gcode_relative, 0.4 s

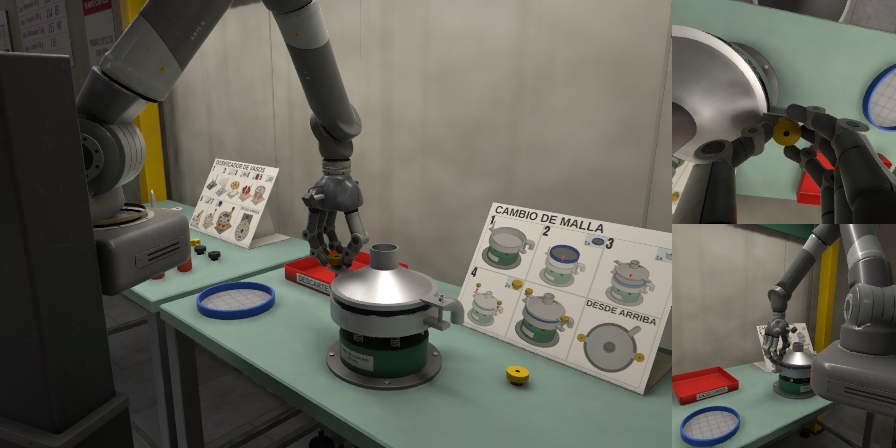R 450 -229 194, 0 1 -100, 29 96 1, 32, tips 0 -25 175, 30 11 173, 0 30 178, -30 11 173. Base. Camera -535 -652 542, 89 38 -25, 39 -92 -2

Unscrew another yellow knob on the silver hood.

G91 G1 X-0.2 Y-1.2 Z0.4 A0.0 B-0.1 C-17.6 S42.5
M100 (thumb) 0.0 -14.4 2.3
M100 (index) 0.0 10.7 1.0
M100 (middle) 0.0 14.1 1.6
M100 (ring) 0.0 10.7 1.0
M100 (base) 0.3 0.0 0.1
